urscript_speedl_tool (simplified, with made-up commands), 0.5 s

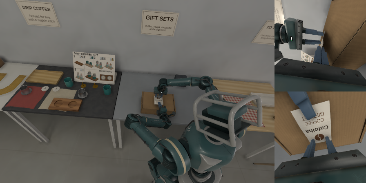R 246 959 800, 1 99 17, -100 0 7, 35. L 243 957 713, -14 12 98, 1 99 -12, 0. Base. Camera 1058, 4 75 66, 100 -5 0

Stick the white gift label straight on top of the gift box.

right: speedl(in_tool([0.001, 0.000, 0.001, 0.00, 0.00, 0.00]), a=5)
right: rq_move(174)
left: speedl(in_tool([0.000, 0.000, 0.000, 0.00, 0.00, 0.00]), a=5)
left: rq_move(255)
set_base([0.000, 0.000, 0.000])
